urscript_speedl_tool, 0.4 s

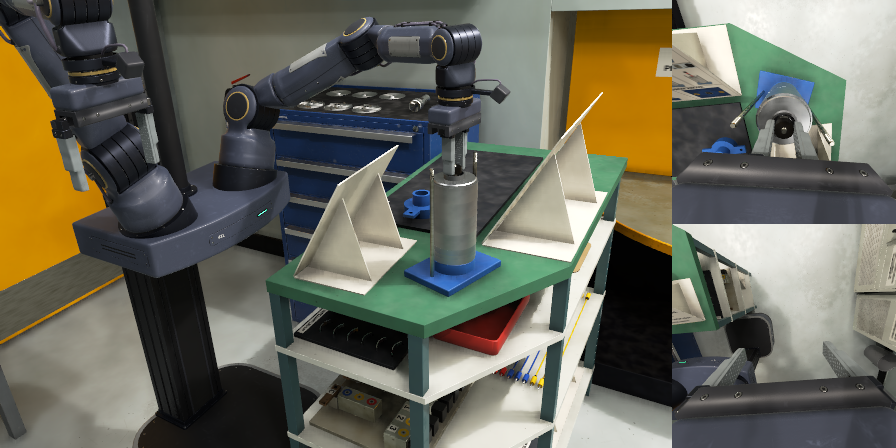R -323 236 756, 0 100 0, -54 0 -84, 110. L 201 369 1042, 0 100 0, -68 0 -73, 27. Base. Camera 1453, -3 42 91, 100 7 0

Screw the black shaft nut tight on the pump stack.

speedl(in_tool([0.000, 0.000, 0.000, 0.00, 0.00, 0.00]), a=5) # right
rq_move(0) # right
speedl(in_tool([0.000, 0.001, -0.001, 0.00, 0.00, -1.55]), a=5) # left
rq_move(158) # left
set_base([0.000, 0.000, 0.000])
